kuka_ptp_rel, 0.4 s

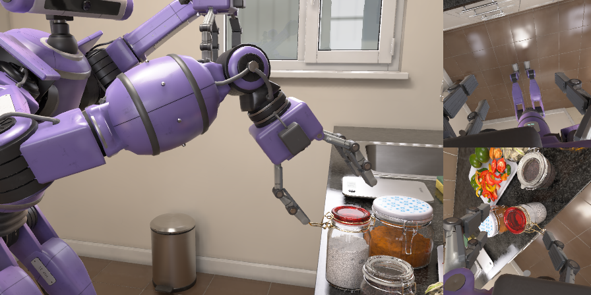R joints 79 68 -29 94 70 -75 106, 747 -241 154, 56 21 -80, -75 -28 -60, 104. L joints 150 56 -84 96 -54 98 -106, 488 -5 353, 0 0 -100, 0 -100 0, 128. Torso joints 425. Camera 751 -923 385, -26 94 -22, 96 26 0

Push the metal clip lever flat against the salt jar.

R: PTP_REL {A1 1.22, A2 -1.91, A3 -3.12, A4 -3.03, A5 -0.54, A6 -0.67, A7 -0.81}
R: GRIP(103.9)
